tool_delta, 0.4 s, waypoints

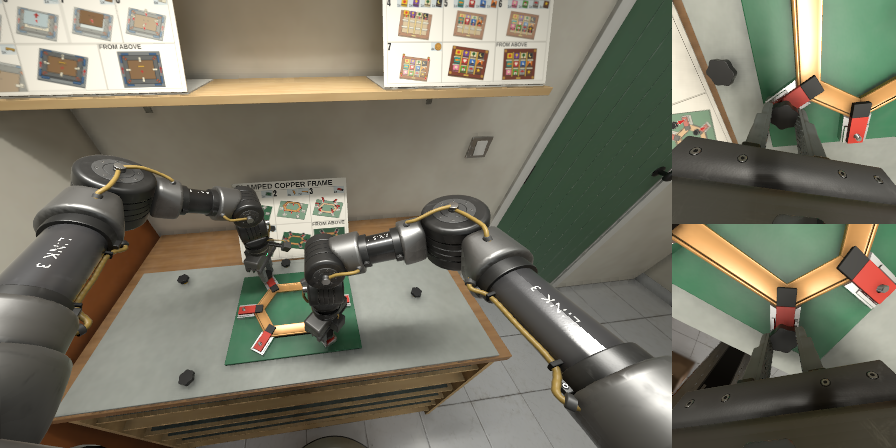R -23 618 274, 0 100 0, 60 0 80, 30. L -231 619 465, 0 100 0, -22 0 -97, 30. Base. Camera 687, 0 65 76, 100 0 0

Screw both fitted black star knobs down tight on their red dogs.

R500500500500500530515 L500500500500500530511 B500500500
